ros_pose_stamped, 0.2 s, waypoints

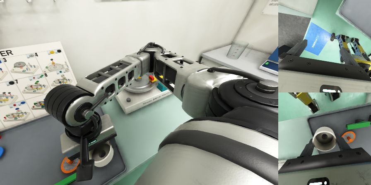R 270 -75 69, 0 0 -100, 25 97 0, 68. L 215 440 197, 0 0 -100, 0 -100 0, 110. Base. Head -47 42. Camera 97 -61 421, 51 -55 -67, -73 -68 0
right_pose: {position: {x: 0.2695, y: -0.0749, z: 0.0687}, orientation: {x: -0.127, y: -0.992, z: -0.001, w: 0.000}}
right_gripper: {position: 0.0682}
left_pose: {position: {x: 0.2154, y: 0.4399, z: 0.1973}, orientation: {x: -1.000, y: 0.000, z: 0.000, w: 0.001}}
left_gripper: {position: 0.1100}
base: {forward: 0.0000, left: 0.0000, turn_left: 0.000}
head: {pan: -0.823, tilt: 0.732}

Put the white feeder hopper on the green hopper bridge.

right_pose: {position: {x: 0.2741, y: -0.0856, z: 0.0917}, orientation: {x: -0.127, y: -0.992, z: 0.000, w: 0.000}}
right_gripper: {position: 0.0557}
left_pose: {position: {x: 0.2154, y: 0.4399, z: 0.1974}, orientation: {x: -1.000, y: 0.000, z: 0.000, w: 0.001}}
